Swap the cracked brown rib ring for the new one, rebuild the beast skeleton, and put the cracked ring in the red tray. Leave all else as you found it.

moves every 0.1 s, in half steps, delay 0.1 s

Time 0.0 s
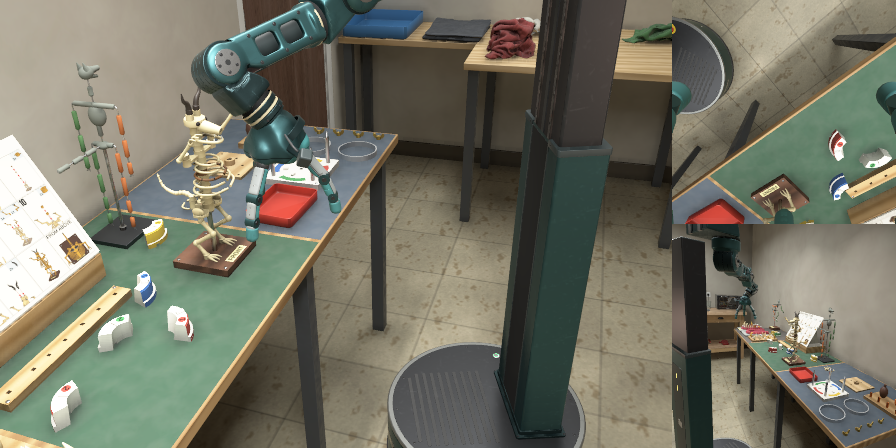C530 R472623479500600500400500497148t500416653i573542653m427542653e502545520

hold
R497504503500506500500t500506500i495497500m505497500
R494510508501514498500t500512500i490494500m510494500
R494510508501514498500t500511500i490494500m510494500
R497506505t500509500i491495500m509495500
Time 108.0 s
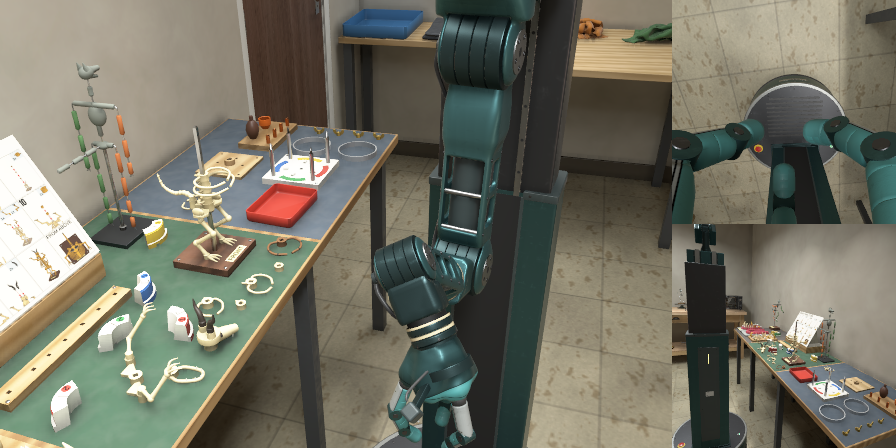C530 R534673407500600500439500579036t500473652i522513652m477513652e545648473

B487499570
B488499563
B489499553
B491499542
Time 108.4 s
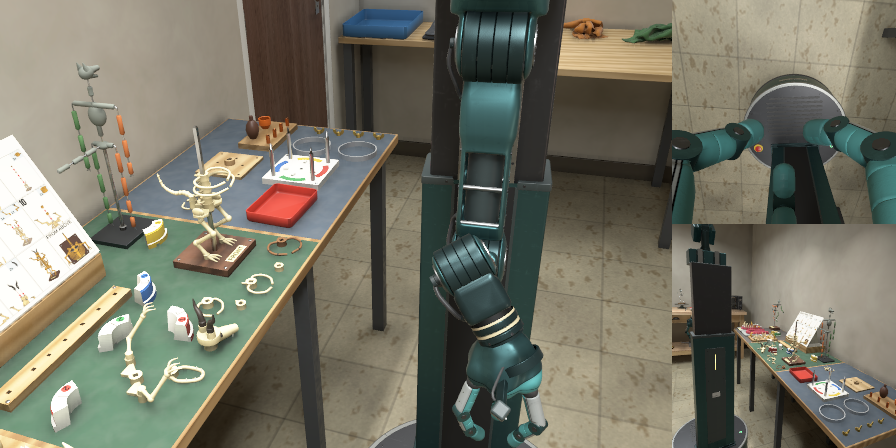C530 R550673409500600500427500568036t500473652i522513652m477513652e552648476

B494500530
R498500501 B497500518
R498500499500502500500 B498500506
B495500499
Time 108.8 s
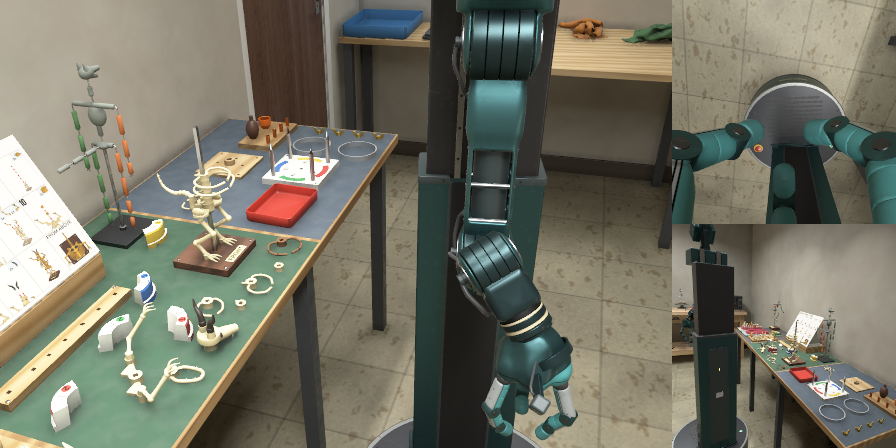C530 R556673411500600500423500564036t500473652i522513652m477513652e554648478

B488500494
R499500502 B479500491
B471500489
B463500488
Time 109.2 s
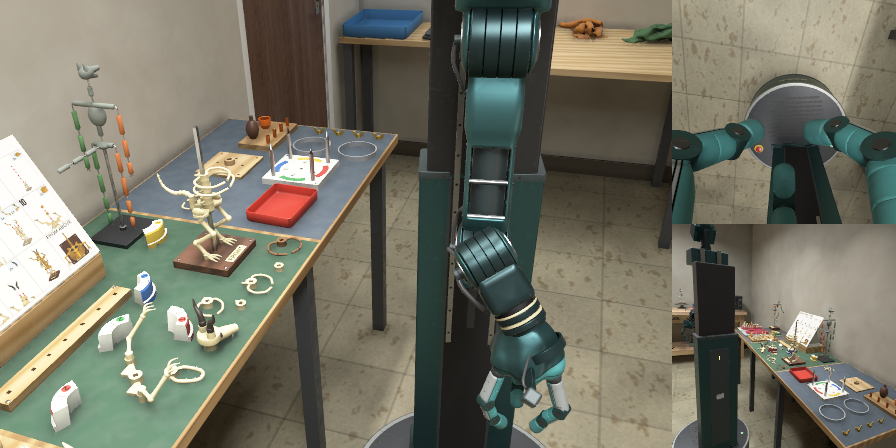C530 R555673418500600500425500566036t500473652i522513652m477513652e554648485

B456500485
B450500482
B445501480
B440501478
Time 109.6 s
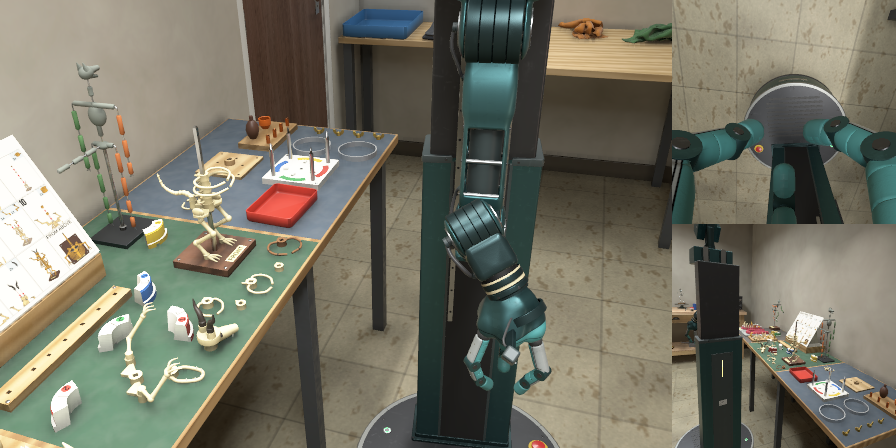C530 R554673438500600500428500570036t500473652i522513652m477513652e557648506

B435501477
B431501476
B429502474
B427502474
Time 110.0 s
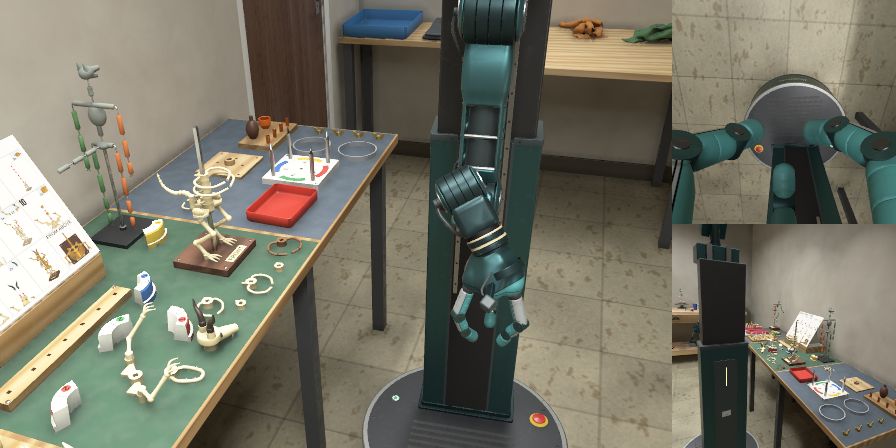C530 R554673467500600500433500574036t500473652i522513652m477513652e561648534

B426502475
B426501476
B427502475
B429502474
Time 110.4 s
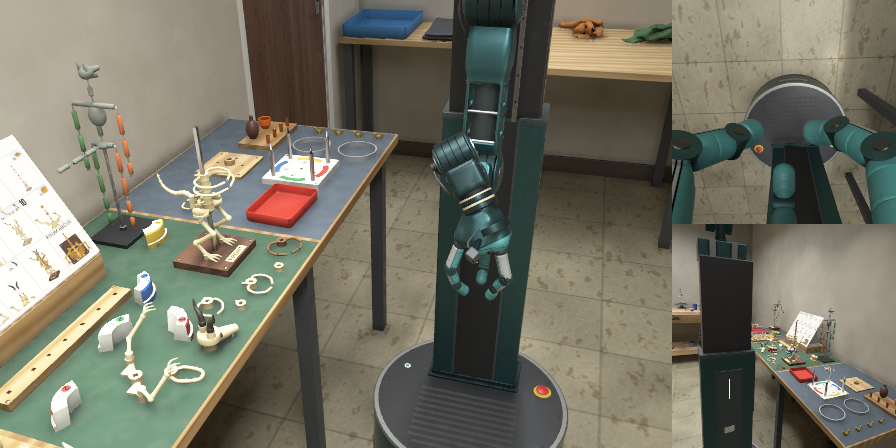C530 R556673498500600500439500579036t500473652i522513652m477513652e569648564

B432502476
B436501479
B440501480
B445501480
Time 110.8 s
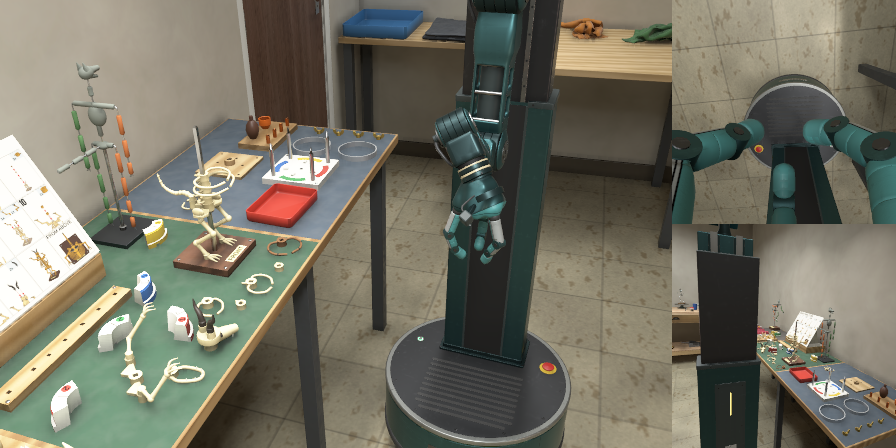C530 R560673525500600500444500583036t500473652i522513652m477513652e577648591

B451501482
B458501485
B465501489
B472500491
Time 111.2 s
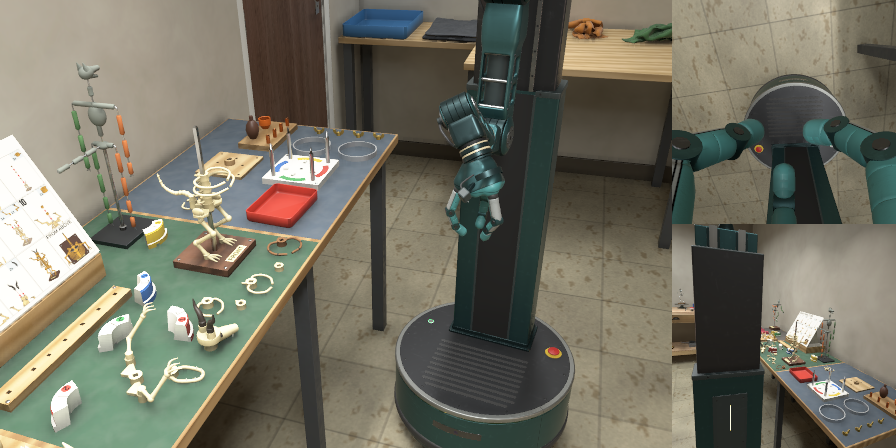C530 R564673545500600500449500586036t500473652i522513652m477513652e584648608

B480500494
B488500496
B496500497
B501500494
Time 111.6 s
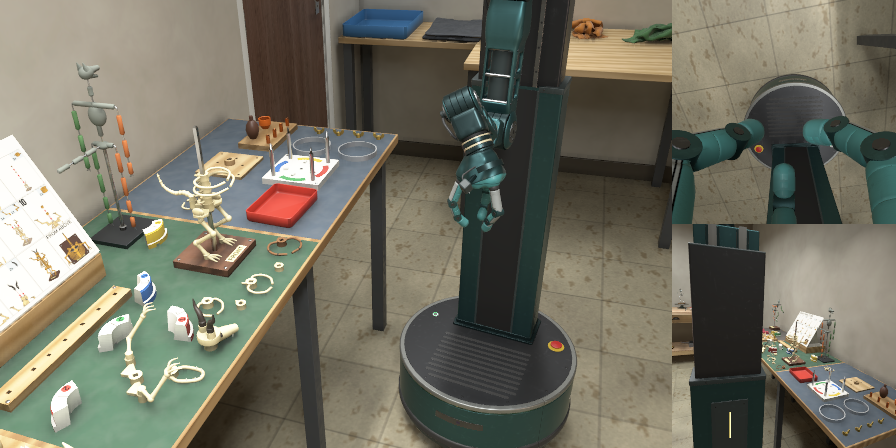C530 R565673549500600500450500586036t500473652i522513652m477513652e586648613

B504500486
B505500476
B506500467
B508500459
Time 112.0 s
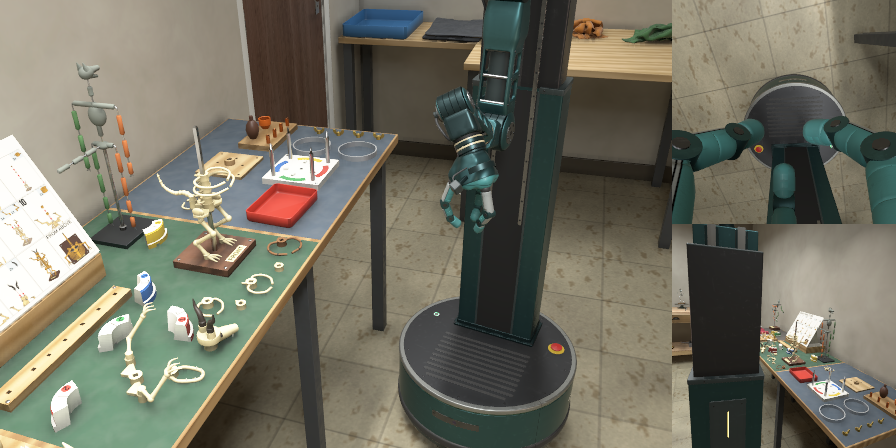C530 R559673549500600500455500589036t500473652i522513652m477513652e584648612

B509500451
R498500499 B511500443
B512499437
R498500501 B514499432
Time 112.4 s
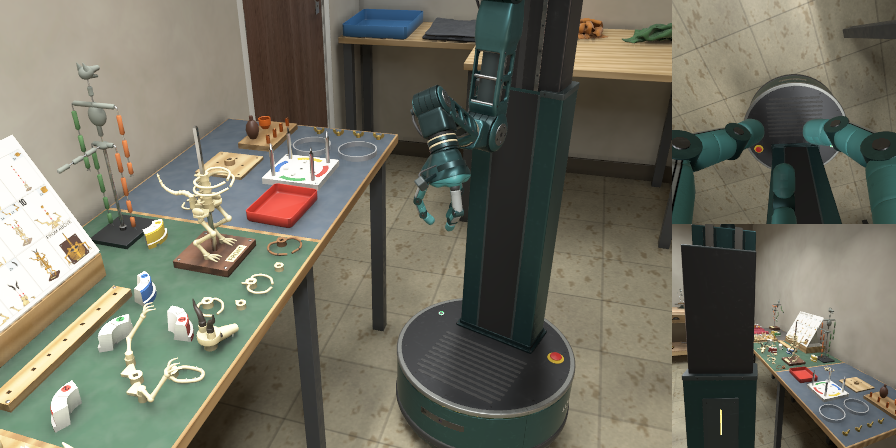C530 R541673554500600500472500596036t500473652i522513652m477513652e577648611

B515499427
B516499422
B516499418
B517499416
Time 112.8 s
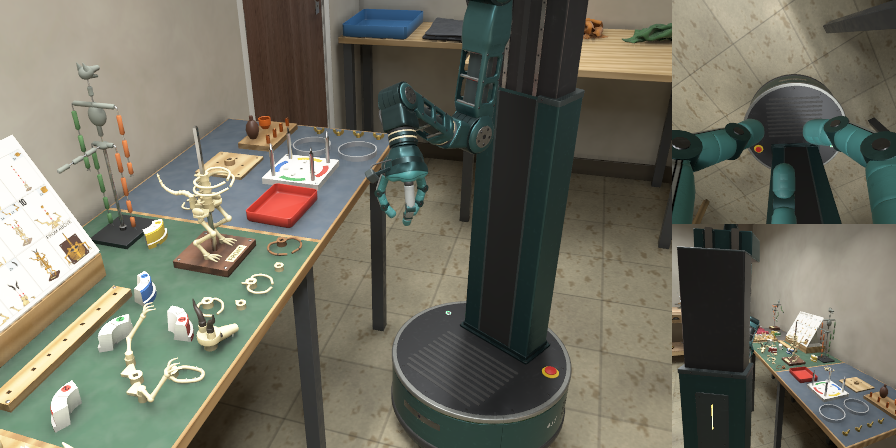C530 R520673564500600500494500600036t500473652i522513652m477513652e569648611

B517499414
B517499414
B517499414
B517499416
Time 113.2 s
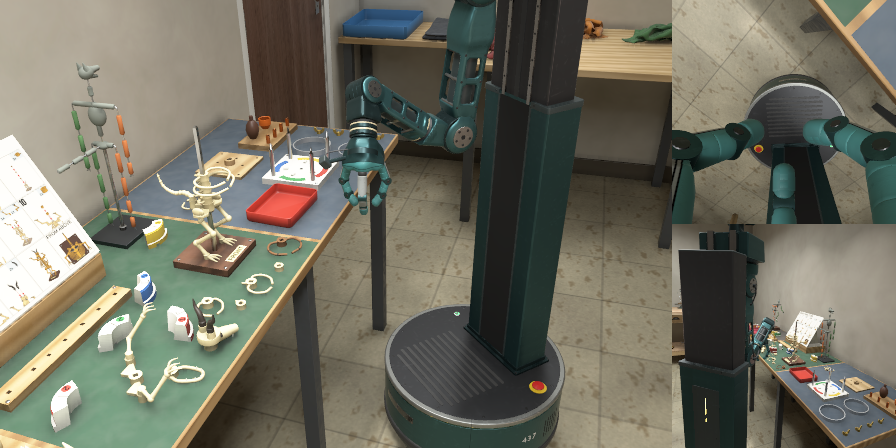C530 R500673580500600500519500598036t500473652i522513652m477513652e559648614

B516499417
B515499421
B515499425
B514499432
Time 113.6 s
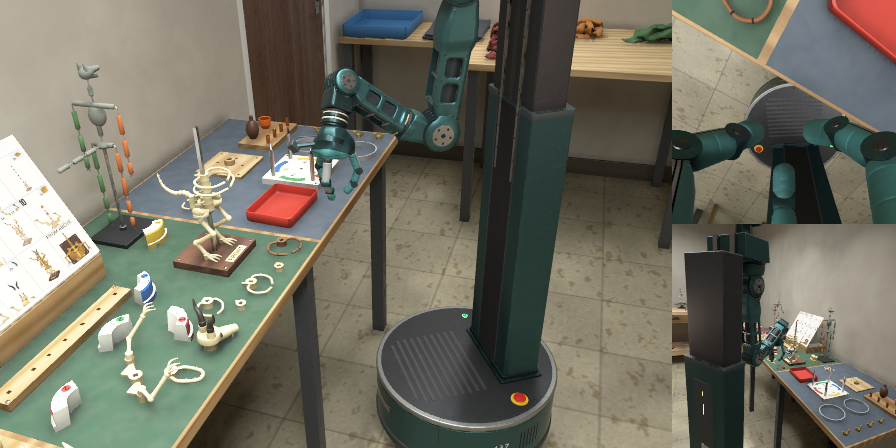C530 R486673598500600500540500591036t500473652i522513652m477513652e551648618

B513499438
B511499444
B510499451
B508499460
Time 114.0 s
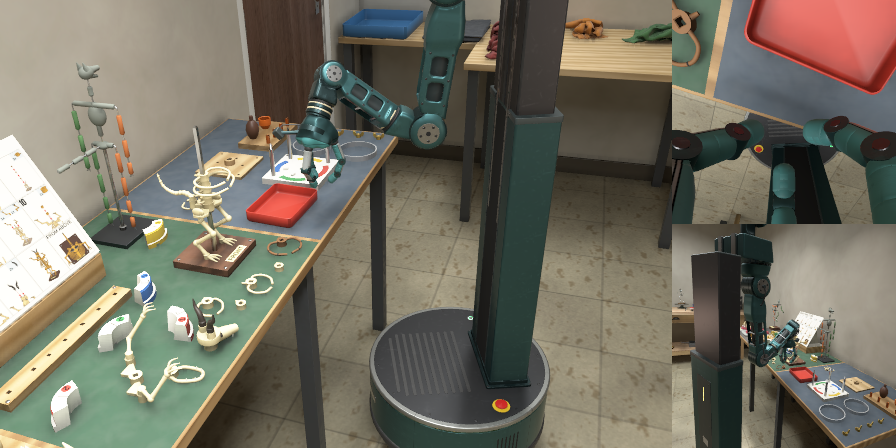C530 R479673611500600500553500585036t500473652i522513652m477513652e546648622

B507499469
B505500478
R501500498 B503500487
B502500495
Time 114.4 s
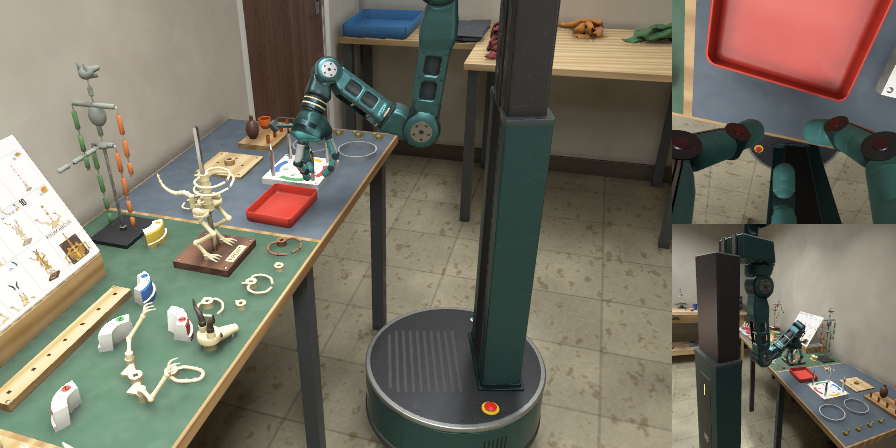C530 R477673618500600500559500581036t500473652i522513652m477513652e544648624

B511500499
B526500500
B541500500
B548500501
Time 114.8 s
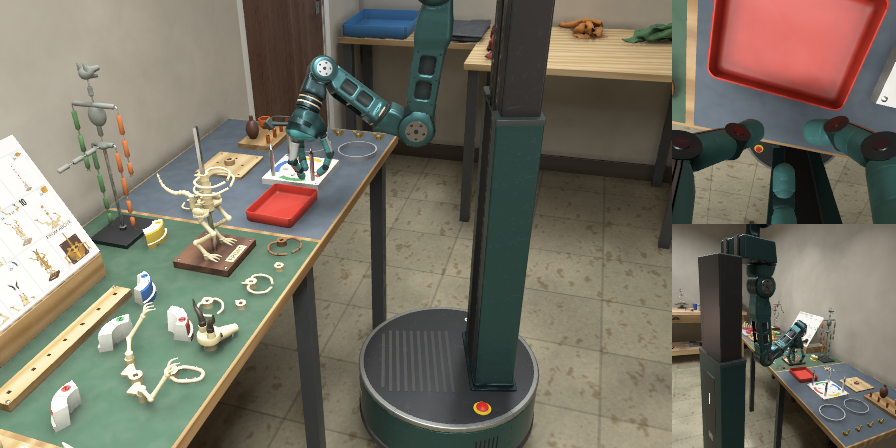C530 R466673618499600500559500581036t500473652i522513652m477513652e535648625

B547500501
B537500500
B521500500
R512494499
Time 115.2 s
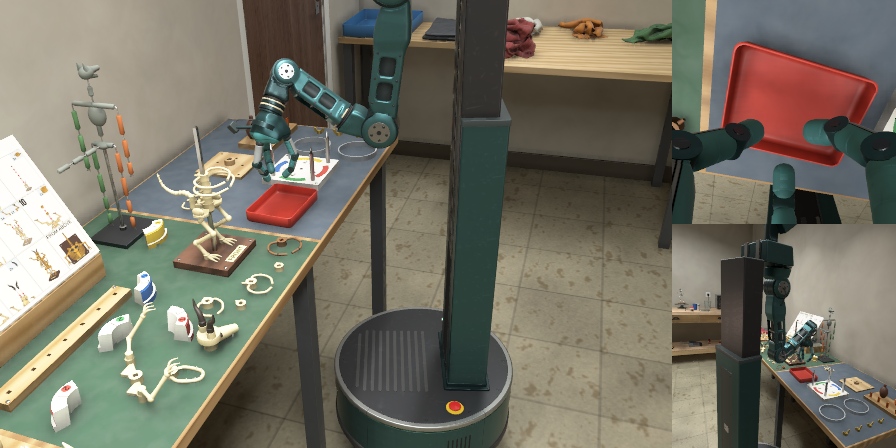C530 R450674619501600500559499581036t500473652i522513652m477513652e519648626

hold
hold
hold
hold
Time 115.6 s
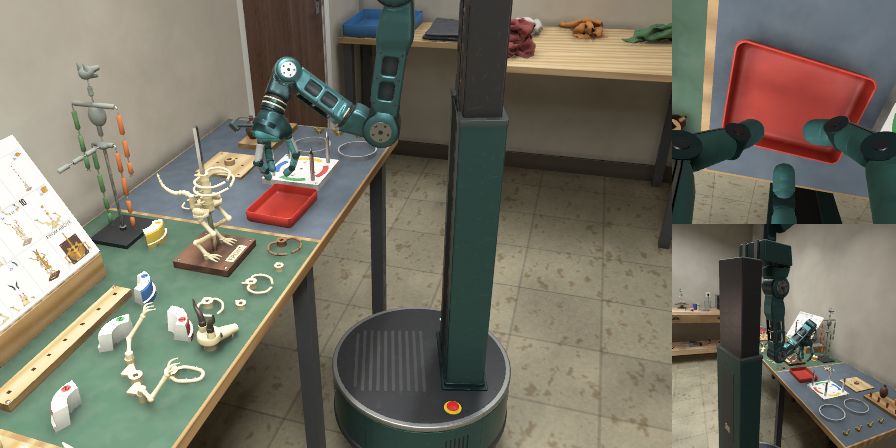C530 R452673619500600500559500581036t500473652i522513652m477513652e519648626

hold
hold
hold
hold
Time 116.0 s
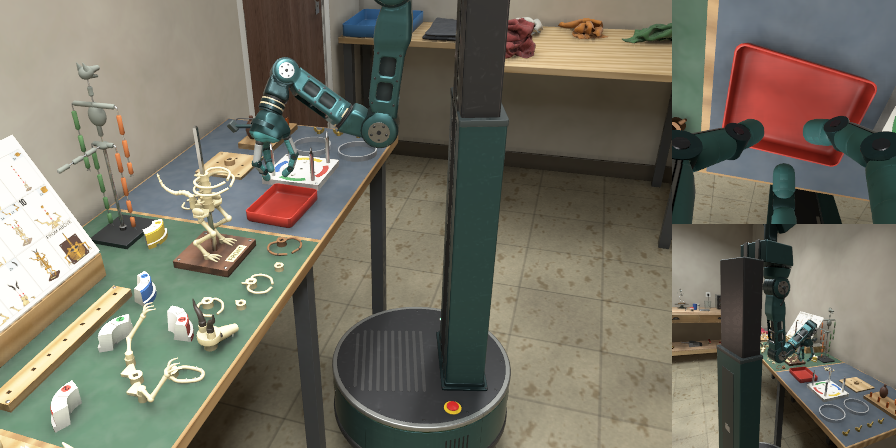C530 R452673619500600500559500581036t500473652i522513652m477513652e519648626

hold
R490500503500496500500
R479500506500490500500
R461500510500482500500
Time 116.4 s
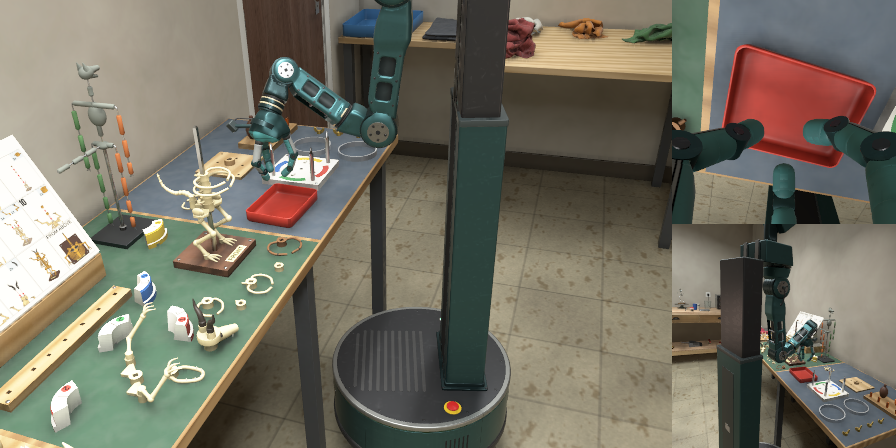C530 R449673620500600500555500583036t500473652i522513652m477513652e517648626

R445500513500474500500
R430500517500470500500
R424502518500466500500
R420500519500464500500
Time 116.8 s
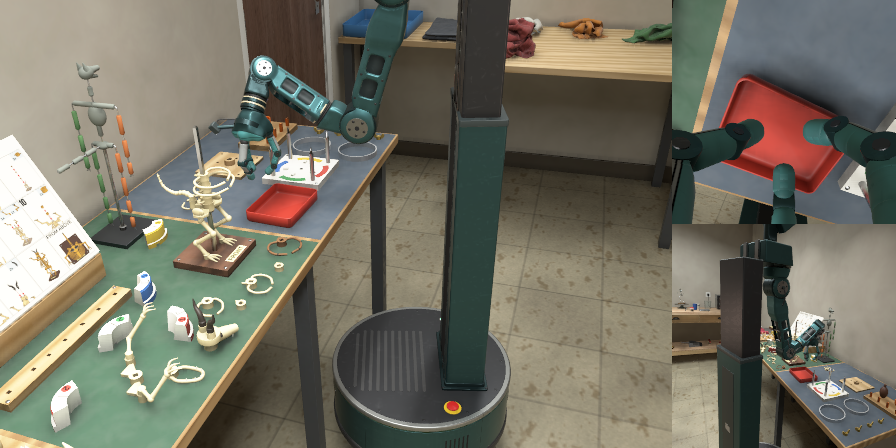C530 R434673624500600500535500594036t500473652i522513652m477513652e502645629

R423500521500464500500
R423500521500464500500
R423500521498464501500
R422500519498464501500
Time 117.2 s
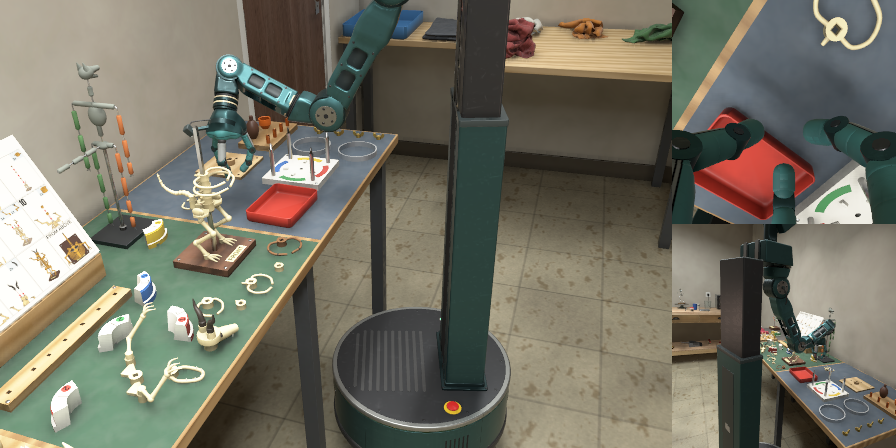C530 R418673628500600500509500600036t500473652i522513652m477513652e483636633

R424500518501464502500
R430498517501466502500
R440498516500470500500
R458500511500480500500
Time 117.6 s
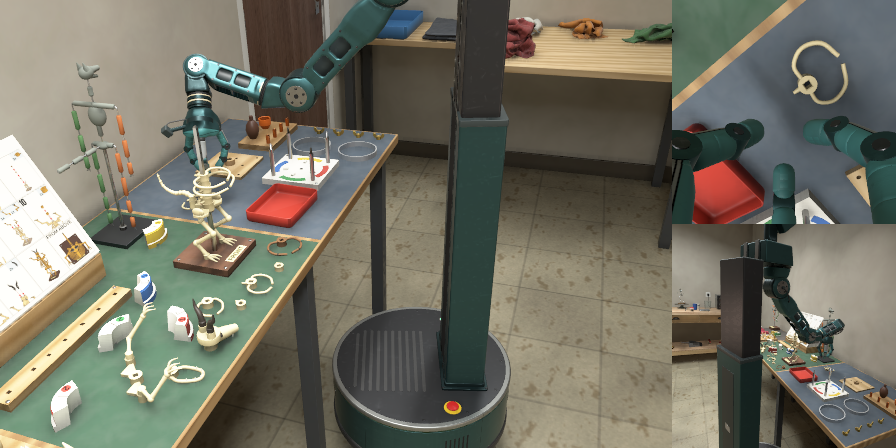C530 R405673631500600500488500599036t500473652i522513652m477513652e467624636

R473500507501488502500
R488500503501494502500
hold
hold
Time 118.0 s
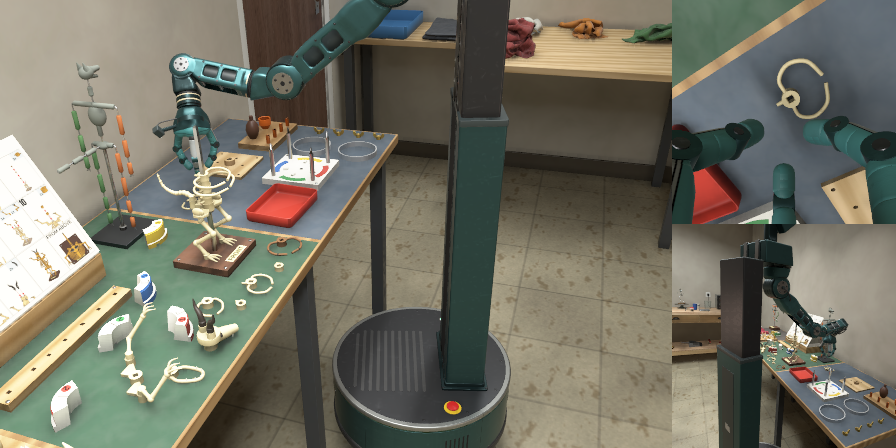C530 R402673632500600500482500598036t500473652i522513652m477513652e463619637

hold
R500506500
R500518500e498516501
R500536500e498532501
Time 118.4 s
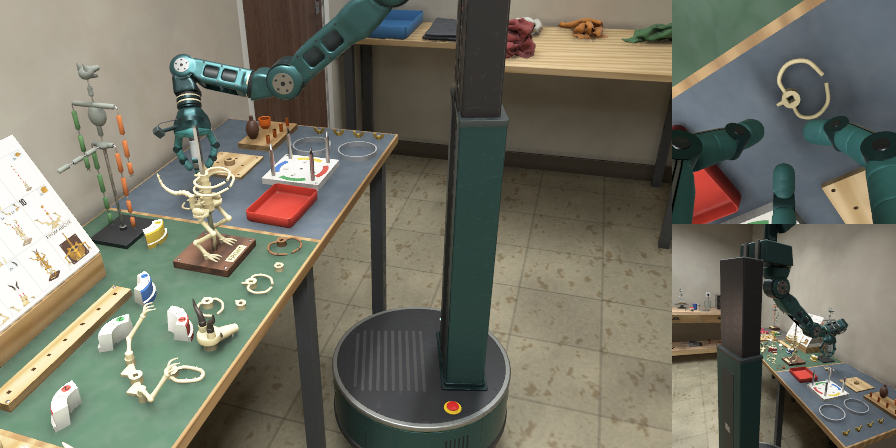C530 R402675632500600500482500598036t500473652i522513652m477513652e463620637

R500546500e500542500
R500548500e500542500
R500540500e500540500
R500526500e498536501
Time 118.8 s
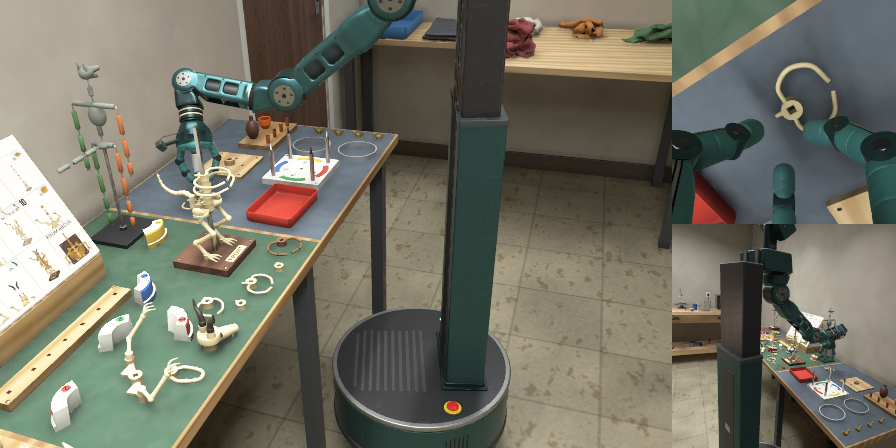C530 R402684632500600500482500598036t500473652i522513652m477513652e464629637

R500508500e498520501
hold
hold
hold
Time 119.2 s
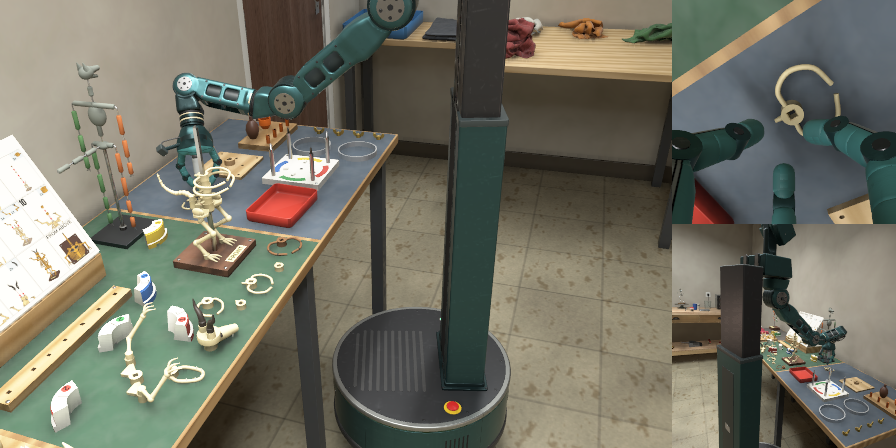C530 R402685632500600500482500598036t500473652i522513652m477513652e463632637

hold
R494514502
R490528503
R491544505499500498500
R493554504
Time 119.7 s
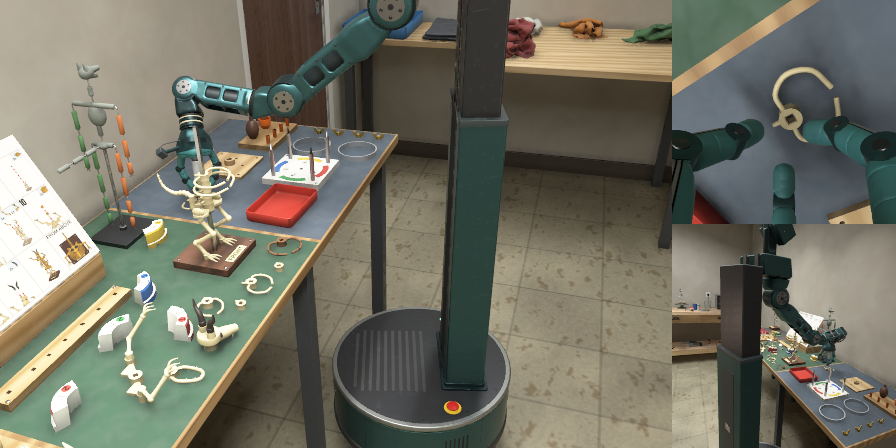C530 R400691633500600500482500598036t500473652i522513652m477513652e462629637

R494550502
R498538501
R500520500
hold
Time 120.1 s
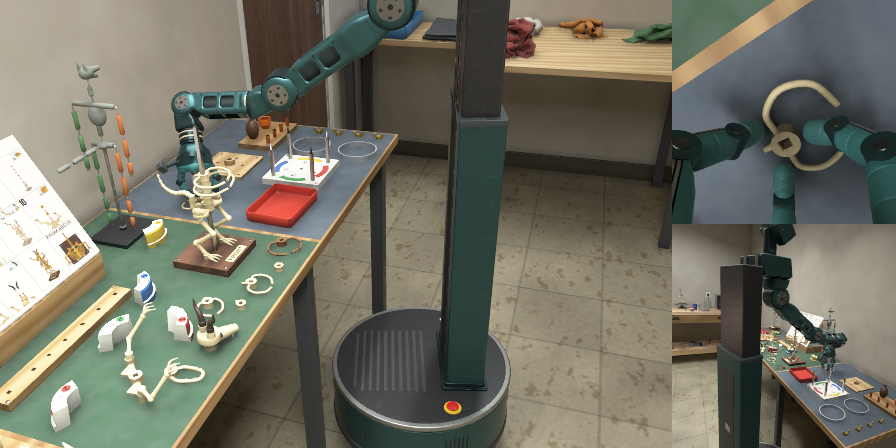C530 R400699633501600500482500598036t500473652i522513652m477513652e459626638

Ri501501500
Rt500502500i498499500m502499500
Rt500505500i496498500m504498500
Rm504498500
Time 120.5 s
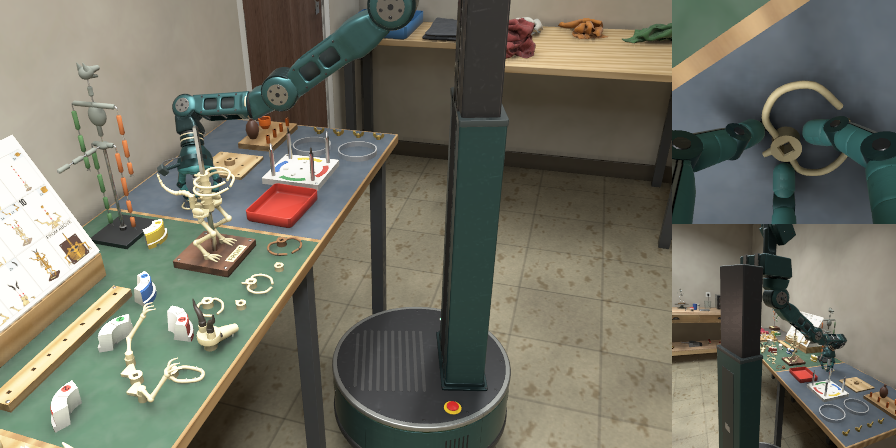C530 R400699633500600500482500598033t500476652i521512652m478513652e459627638

Rt500505500i496498500m504498500
Rt500505500i496498500m504498500
Rt500505500i496498500m504498500
Rt500501500i499500500m501500500
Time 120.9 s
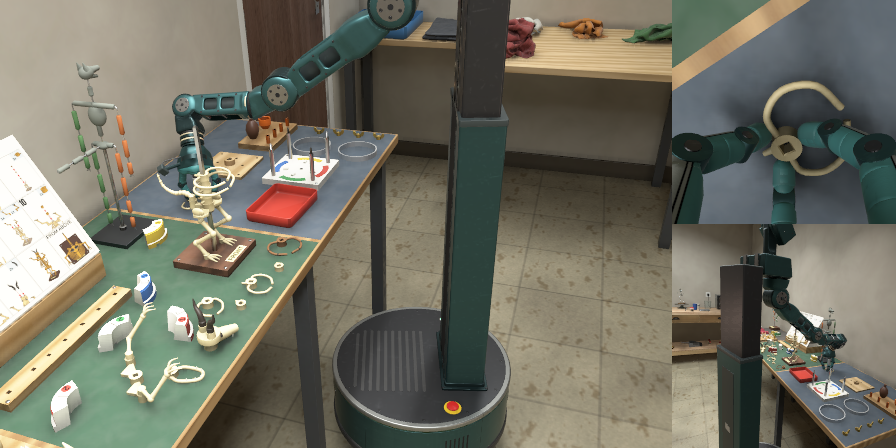C530 R400699633500600500482500598024t500481653i518511653m482510653e460627638

Rt500505497i493496496m507496496
Rt500510495i485492492m514492492
Rt500514493i481489489m518489489
Ri481489489m515491492
